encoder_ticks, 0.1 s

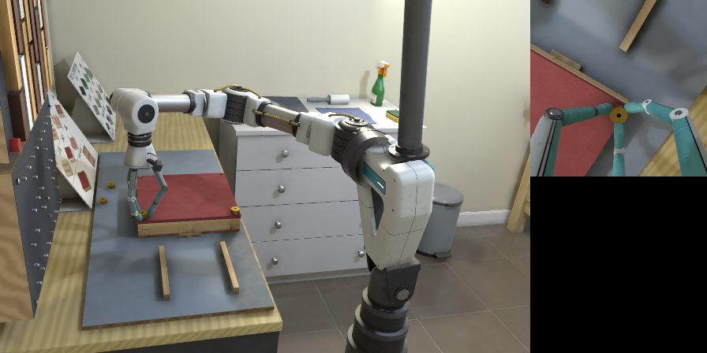R joints 99 53 -82 83 -90 99 -151, 607 -291 83, 0 0 -100, 100 1 0, 20, tips 0 -16 200, 15 8 200, -13 9 199. Torso joints 242. Base. Camera 625 943 784, -25 -87 -43, -97 24 7
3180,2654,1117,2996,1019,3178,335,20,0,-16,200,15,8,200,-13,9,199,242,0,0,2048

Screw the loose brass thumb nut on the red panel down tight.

3174,2654,1125,2997,1016,3181,762,5,0,-5,196,1,0,195,-2,1,194,242,0,0,2048
